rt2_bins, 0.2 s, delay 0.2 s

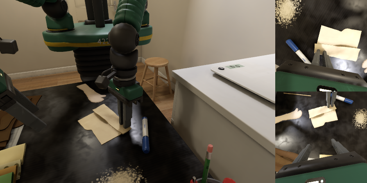R 587 -218 96, -16 34 -93, 91 42 0, 80. L 581 20 16, 2 -5 -100, -91 -42 0, 12. Base. Camera 970 -34 362, -83 21 -51, 25 97 -1

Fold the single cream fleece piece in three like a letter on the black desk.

0 128 128 128 128 128 128 70 128 128 126 128 128 128 176 128 128 128
